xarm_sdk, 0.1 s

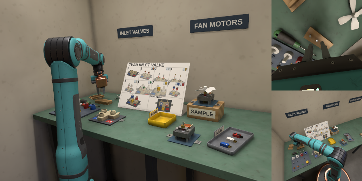R 547 386 75, 1 0 -100, 83 -56 1, 26. Camera -300 -704 411, 72 65 -24, 66 -75 -7
arm.set_servo_cartesian([547.4, 386.5, 74.9, 179.7, -0.2, 56.0])
arm.set_gripper_position(202)

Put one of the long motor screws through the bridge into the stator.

arm.set_servo_cartesian([548.8, 387.6, 70.1, 179.7, -0.2, 55.9])
